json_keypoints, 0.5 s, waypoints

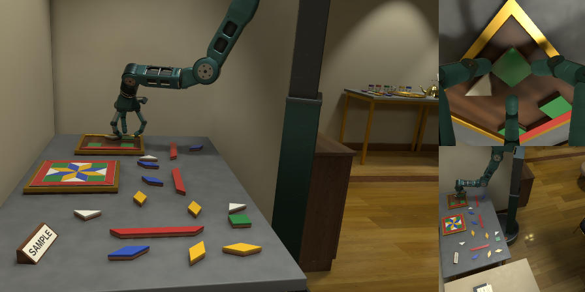R 525 6 37, 0 0 -100, -65 76 0, 55, tips 0 -36 147, 30 17 145, -31 18 145. Base. Camera -149 1350 419, 22 -94 -27, -97 -24 7
{"arm": {"points": [524.5, 6.5, 157.1, 548.8, -22.0, 37.2, 500.2, 34.7, 37.1], "thumb": [0.0, -36.4, 146.7], "index": [29.9, 17.3, 145.0], "middle": [-31.1, 17.9, 144.8]}, "base": [0.0, 0.0, 0.000]}

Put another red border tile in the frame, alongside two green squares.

{"arm": {"points": [524.1, 6.6, 175.8, 550.4, -24.3, 55.8, 497.8, 37.1, 55.7], "thumb": [0.0, -38.1, 145.5], "index": [32.8, 19.2, 145.0], "middle": [-33.7, 19.3, 145.0]}, "base": [0.2, 0.0, -0.001]}
